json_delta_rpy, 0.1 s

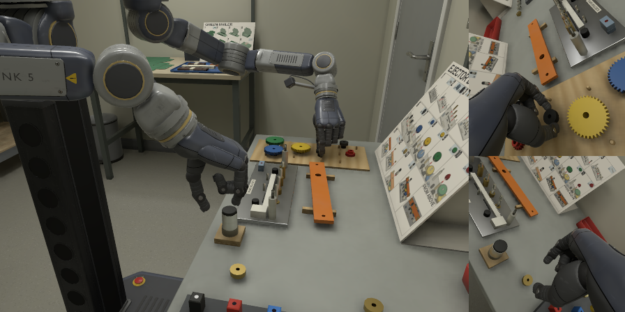R 407 -272 137, 0 0 -100, 86 50 1, 20, tips 15 22 125, 15 71 126, 7 43 74, -10 40 66, -22 39 59. L 558 217 29, 0 -1 -100, -18 98 -1, 11, tips 15 -29 125, 16 -66 125, 6 -44 74, -10 -40 66, -21 -39 59. Base. Camera 545 -718 426, -22 88 -42, 97 24 -2

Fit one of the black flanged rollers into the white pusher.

{"left": {"grip": 0.00, "index": {"index_x": 0.0, "index_y": -0.7, "index_z": -0.9}}}
